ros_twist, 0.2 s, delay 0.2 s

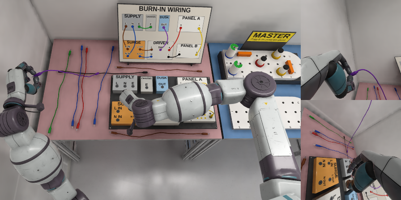R 642 76 195, 22 -35 -91, 87 50 2, 24, tips 21 36 153, 34 80 155, 9 81 155. L 783 458 369, 59 -32 -74, -81 -26 -52, 0, tips 24 -45 133, 27 -70 135, 9 -56 79. Base. Camera 216 198 1201, 38 -18 -91, -28 -96 7

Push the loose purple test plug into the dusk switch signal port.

right_twist: {linear: {x: 0.059, y: 0.222, z: -0.062}, angular: {x: -0.15, y: -0.01, z: 0.00}}
right_gripper: {position: 0.033}
right_thumb: {thumb_x: 0.000, thumb_y: 0.000, thumb_z: 0.000}
right_index: {index_x: 0.000, index_y: 0.000, index_z: 0.000}
right_middle: {middle_x: 0.000, middle_y: 0.000, middle_z: 0.000}
left_twist: {linear: {x: 0.070, y: -0.057, z: 0.075}, angular: {x: 0.00, y: -0.15, z: -0.30}}
left_gripper: {position: 0.000}
left_thumb: {thumb_x: 0.000, thumb_y: 0.000, thumb_z: 0.000}
left_index: {index_x: 0.000, index_y: 0.000, index_z: 0.000}
left_middle: {middle_x: 0.000, middle_y: 0.000, middle_z: 0.000}
cmd_vel: {linear: {x: 0.000, y: 0.000}, angular: {z: 0.00}}
